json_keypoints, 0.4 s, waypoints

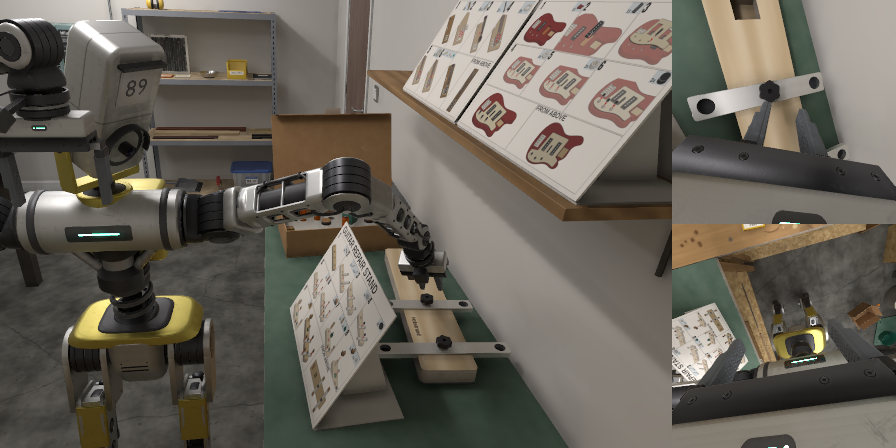R 279 22 512, 0 0 -100, 0 -100 0, 110. L -19 728 135, -32 41 -85, 51 83 21, 34. Base. Camera 975 318 783, -90 14 -42, 14 99 4
{"right": {"points": [278.7, 21.7, 631.9, 278.7, 86.7, 511.9, 278.6, -43.3, 511.9]}, "left": {"points": [19.5, 678.3, 236.8, -5.5, 750.7, 140.5, -33.2, 705.3, 129.0]}, "base": [0.0, 0.0, 0.000]}

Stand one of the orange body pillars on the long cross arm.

{"right": {"points": [278.4, 21.5, 632.0, 278.4, 86.6, 512.0, 278.3, -43.4, 512.0]}, "left": {"points": [-28.3, 661.1, 232.9, -59.7, 750.8, 154.7, -94.3, 710.9, 141.8]}, "base": [-0.7, 0.0, 0.000]}
